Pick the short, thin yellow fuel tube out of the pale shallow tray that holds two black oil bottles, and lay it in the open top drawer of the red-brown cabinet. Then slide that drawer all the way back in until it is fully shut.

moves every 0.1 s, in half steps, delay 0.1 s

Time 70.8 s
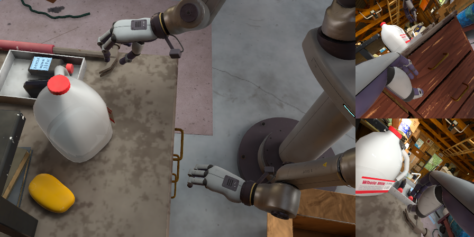C560 R462670398456590498410456497027t517530637i524573637m505573638r489530588 L528725328456588518581547466042t516479637i525419638m505421637r486421634

L541480499
L534484498
L524488497
L511494499
hold
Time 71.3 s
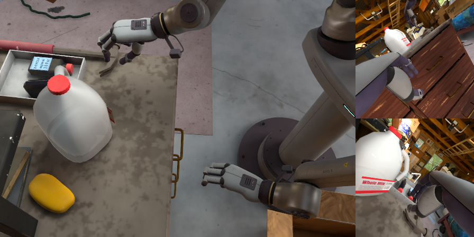C560 R462670398456590498410456497027t517530637i524573637m505573638r489530588 L537721327456588518581547466045t516480637i525418638m506418638r485417634

hold
hold
hold
hold
hold
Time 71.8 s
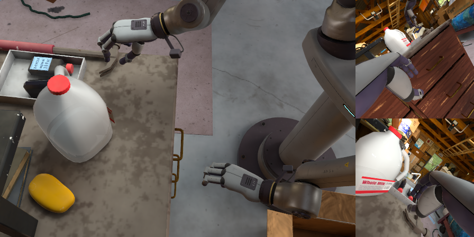C560 R462670398456590498410456497027t517530637i524573637m506573638r489530588 L537721327457588518581547466045t516480637i525418638m505418638r485417634

hold
hold
hold
hold
hold
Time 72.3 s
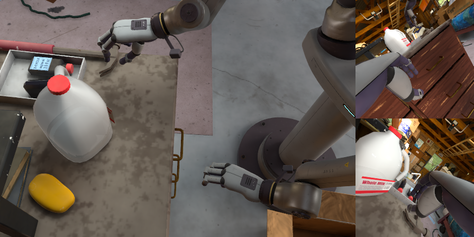C560 R462670398456590498410456497027t517530637i524573637m505573638r489530588 L537721327457588518581547466045t516480637i525418638m506418638r485417634

done
